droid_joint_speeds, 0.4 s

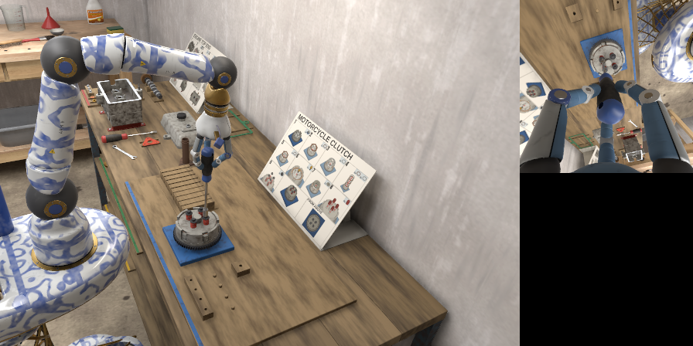R joints 6 9 -11 95 6 82 -146, 435 -88 311, -7 10 -99, -61 78 12, 27, tips 0 -18 145, 21 11 150, -20 12 150. Torso joints 535. Base. Camera -36 -923 919, 51 66 -56, 82 -57 7

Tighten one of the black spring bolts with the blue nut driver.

[-0.11, -0.17, 0.05, 0.21, -0.19, -0.24, 0.19, 0.91, 0.000, -0.020, 0.014, 0.000, 0.000, 0.000, 0.000, 0.000, 0.000, -0.001, 0.000, 0.000, 0.000]
